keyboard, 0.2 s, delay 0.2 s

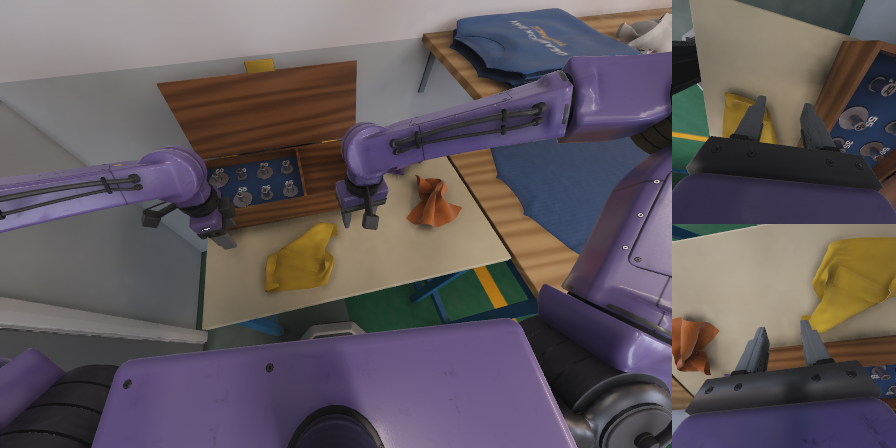R 51 463 280, 0 100 0, -96 0 -27, 45. L -258 483 250, 0 100 0, -27 0 96, 50. Base. Head -6 60. Camera 607, 0 87 50, 100 0 0

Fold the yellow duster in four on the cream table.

R> a4 f4 s6 q4 x3 L> d6 f4 s9 q7 z4
